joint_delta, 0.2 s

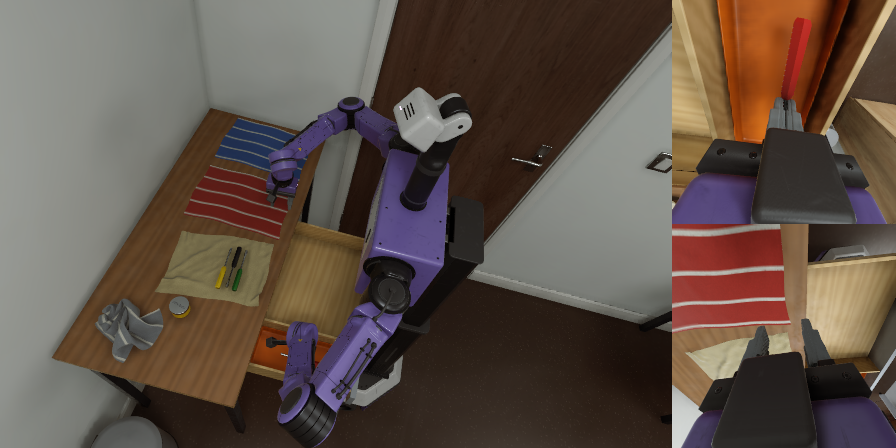R joints 67 50 102 118 38 113 -65, 422 -153 259, 0 -1 -100, -100 -8 0, 48. L joints 94 70 24 132 -125 -56 -85, 232 287 71, -1 0 -100, 3 100 0, 5. Torso joints 846. Base. Camera 215 655 1365, 1 -58 -82, -97 -21 14

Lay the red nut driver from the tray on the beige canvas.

R499500500499500499500500 L595516496547640429472498 B500500500
